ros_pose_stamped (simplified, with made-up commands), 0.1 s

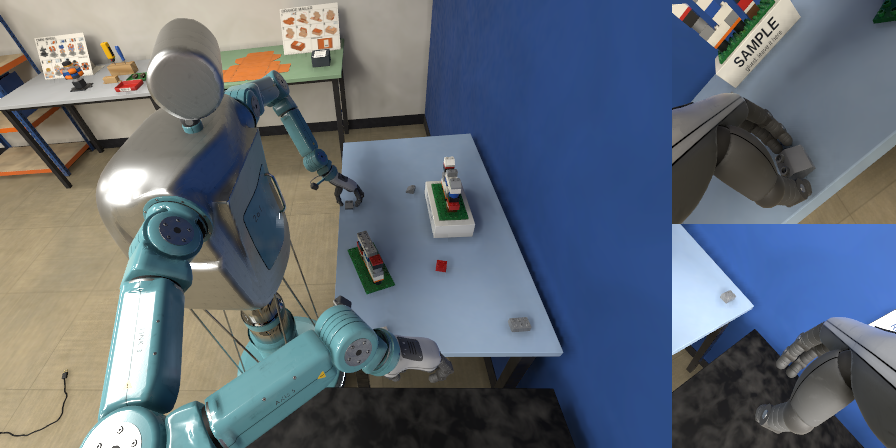R 454 -360 290, 0 0 -100, 99 15 0, 47, tips 15 16 124, 21 78 125, 4 78 125. L 291 401 19, 0 0 -100, -100 3 0, 44, tips 15 -18 124, 21 -77 125, 4 -77 125. Base. Camera 402 -613 926, -12 70 -70, 99 6 -11
right_pose: {position: {x: 0.4536, y: -0.3599, z: 0.2900}, orientation: {x: 0.651, y: 0.759, z: 0.001, w: 0.002}}
right_gripper: {position: 0.0474}
right_thumb: {thumb_x: 0.0153, thumb_y: 0.0159, thumb_z: 0.1239}
right_index: {index_x: 0.0209, index_y: 0.0781, index_z: 0.1251}
right_middle: {middle_x: 0.0036, middle_y: 0.0784, middle_z: 0.1250}
left_pose: {position: {x: 0.2911, y: 0.4011, z: 0.0190}, orientation: {x: 0.697, y: -0.717, z: 0.000, w: 0.001}}
left_gripper: {position: 0.0440}
left_thumb: {thumb_x: 0.0153, thumb_y: -0.0180, thumb_z: 0.1242}
left_index: {index_x: 0.0212, index_y: -0.0765, index_z: 0.1254}
left_middle: {middle_x: 0.0041, middle_y: -0.0774, middle_z: 0.1251}
base: {forward: 0.0000, left: 0.0000, turn_left: 0.000}

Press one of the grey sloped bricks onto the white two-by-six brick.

right_pose: {position: {x: 0.4536, y: -0.3600, z: 0.2900}, orientation: {x: 0.651, y: 0.759, z: 0.001, w: 0.002}}
right_gripper: {position: 0.0475}
right_thumb: {thumb_x: 0.0154, thumb_y: 0.0157, thumb_z: 0.1239}
right_index: {index_x: 0.0209, index_y: 0.0782, index_z: 0.1246}
left_pose: {position: {x: 0.2911, y: 0.4008, z: 0.0172}, orientation: {x: 0.697, y: -0.717, z: 0.000, w: 0.000}}
left_gripper: {position: 0.0358}
left_thumb: {thumb_x: 0.0153, thumb_y: -0.0220, thumb_z: 0.1242}
left_index: {index_x: 0.0212, index_y: -0.0720, index_z: 0.1254}
left_middle: {middle_x: 0.0041, middle_y: -0.0725, middle_z: 0.1251}
base: {forward: 0.0001, left: 0.0000, turn_left: 0.000}
